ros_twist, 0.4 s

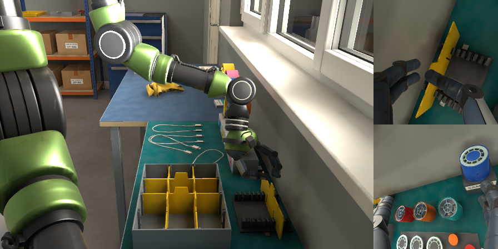R 470 -440 199, 77 31 -55, 6 -90 -43, 126, tips 0 -75 146, 12 74 147, -12 74 147. L 559 49 116, 55 -32 -77, -83 -28 -47, 8, tips 0 -7 137, 12 -31 146, -12 -31 147. Base. Camera 335 -695 592, 2 92 -40, 100 -2 1

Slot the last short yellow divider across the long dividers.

right_twist: {linear: {x: -0.001, y: 0.000, z: 0.000}, angular: {x: 0.00, y: 0.00, z: 0.00}}
right_gripper: {position: 0.126}
right_thumb: {thumb_x: 0.000, thumb_y: 0.000, thumb_z: 0.000}
right_index: {index_x: 0.000, index_y: 0.000, index_z: 0.000}
right_middle: {middle_x: 0.000, middle_y: 0.000, middle_z: 0.000}
left_twist: {linear: {x: 0.008, y: 0.002, z: -0.005}, angular: {x: -0.01, y: 0.00, z: -0.06}}
left_gripper: {position: 0.008}
left_thumb: {thumb_x: 0.000, thumb_y: 0.000, thumb_z: 0.000}
left_index: {index_x: 0.000, index_y: 0.000, index_z: 0.000}
left_middle: {middle_x: 0.000, middle_y: 0.000, middle_z: 0.000}
cmd_vel: {linear: {x: 0.000, y: 0.000}, angular: {z: 0.000}}
